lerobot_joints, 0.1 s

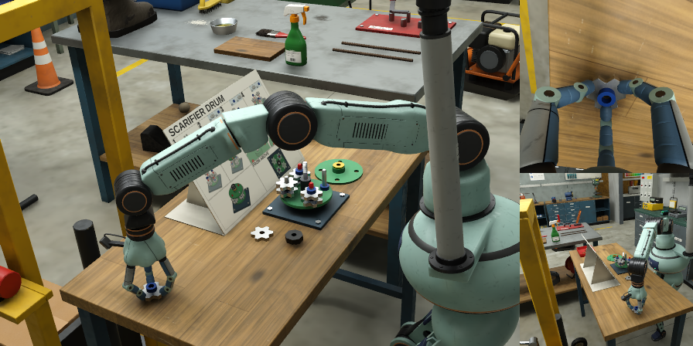R joints -43 63 45 -6 67 150, 484 471 20, -1 0 -100, -26 -97 0, 35, tips 0 -26 146, 22 12 145, -22 12 145. Torso joints 278. Base. Camera -364 1314 975, 47 -73 -50, -86 -51 -7
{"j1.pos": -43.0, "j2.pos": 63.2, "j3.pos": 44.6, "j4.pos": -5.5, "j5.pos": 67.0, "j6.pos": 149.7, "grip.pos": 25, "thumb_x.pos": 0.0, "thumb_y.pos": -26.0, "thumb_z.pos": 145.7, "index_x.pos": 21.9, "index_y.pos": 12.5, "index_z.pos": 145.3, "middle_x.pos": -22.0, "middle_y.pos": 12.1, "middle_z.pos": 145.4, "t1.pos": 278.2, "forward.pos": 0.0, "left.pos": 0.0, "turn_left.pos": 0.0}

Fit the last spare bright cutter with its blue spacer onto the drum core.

{"j1.pos": -42.9, "j2.pos": 58.9, "j3.pos": 48.6, "j4.pos": -5.6, "j5.pos": 67.2, "j6.pos": 149.6, "grip.pos": 14, "thumb_x.pos": 0.0, "thumb_y.pos": -13.0, "thumb_z.pos": 140.7, "index_x.pos": 5.6, "index_y.pos": 3.4, "index_z.pos": 138.1, "middle_x.pos": -4.9, "middle_y.pos": 2.0, "middle_z.pos": 137.0, "t1.pos": 278.3, "forward.pos": 0.0, "left.pos": 0.0, "turn_left.pos": 0.0}
